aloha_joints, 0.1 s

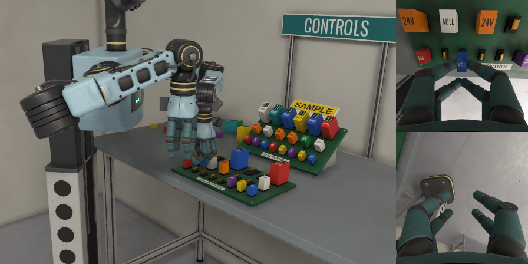R joints 101 102 -76 132 105 -109 128, 297 -386 222, 0 0 -100, -10 -99 0, 36, tips 18 -26 131, 19 26 131, -19 26 131, -19 -26 131. L joints 82 11 -92 109 -97 90 55, 326 -42 70, -3 2 -100, 73 -68 -3, 9, tips 19 12 129, 19 -13 130, -19 -6 127, -19 4 127. Torso joints 707. Base. Camera 379 -1309 541, -5 96 -28, 100 6 2
[1.437, 0.195, -1.598, 1.894, -1.687, 1.576, 0.954, 0.08, 0.019, 0.012, 0.129, 0.019, -0.013, 0.130, -0.019, -0.006, 0.127, -0.019, 0.004, 0.127, 1.760, 1.781, -1.334, 2.300, 1.828, -1.911, 2.233, 0.32, 0.018, -0.026, 0.131, 0.019, 0.026, 0.131, -0.019, 0.026, 0.131, -0.019, -0.026, 0.131, 0.707, 0.000, 0.000, 0.000]

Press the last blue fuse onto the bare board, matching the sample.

[1.418, 0.188, -1.619, 1.888, -1.718, 1.548, 0.957, 0.00, 0.019, -0.009, 0.118, 0.019, 0.021, 0.108, -0.019, 0.019, 0.109, -0.019, -0.020, 0.109, 1.760, 1.782, -1.335, 2.299, 1.828, -1.910, 2.232, 0.32, 0.018, -0.026, 0.131, 0.019, 0.026, 0.131, -0.019, 0.026, 0.131, -0.019, -0.026, 0.131, 0.707, 0.000, 0.000, -0.001]
